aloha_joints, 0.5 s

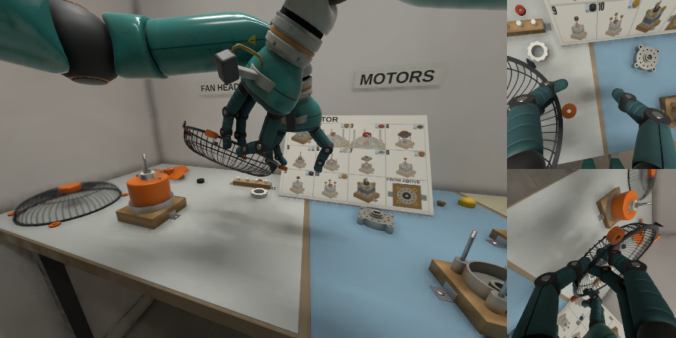R joints 89 18 -56 91 71 -71 14, 437 205 211, 16 58 -80, 25 76 60, 0, tips 0 -10 144, 12 15 150, -12 0 144. L joints 85 50 -64 96 -111 82 -26, 569 128 156, 37 -4 -93, 0 -100 5, 75, tips 0 39 145, 12 -42 147, -12 -63 144. Torso joints 478. Base. Head 28 17. Camera 190 45 258, 84 45 -29, 47 -88 0
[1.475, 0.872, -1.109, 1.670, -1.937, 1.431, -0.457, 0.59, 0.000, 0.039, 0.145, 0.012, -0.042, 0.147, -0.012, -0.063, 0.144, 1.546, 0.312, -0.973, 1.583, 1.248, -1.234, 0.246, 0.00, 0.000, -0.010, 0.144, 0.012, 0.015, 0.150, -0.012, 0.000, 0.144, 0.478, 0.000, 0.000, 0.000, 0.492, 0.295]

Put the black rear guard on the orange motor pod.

[1.459, 0.865, -1.107, 1.663, -1.936, 1.391, -0.473, 0.45, 0.000, 0.039, 0.146, 0.012, -0.037, 0.147, -0.012, -0.016, 0.143, 1.542, 0.313, -0.964, 1.610, 1.239, -1.193, 0.197, 0.00, 0.000, 0.027, 0.119, 0.012, -0.023, 0.126, -0.012, -0.021, 0.129, 0.478, 0.000, 0.000, 0.000, 0.492, 0.295]
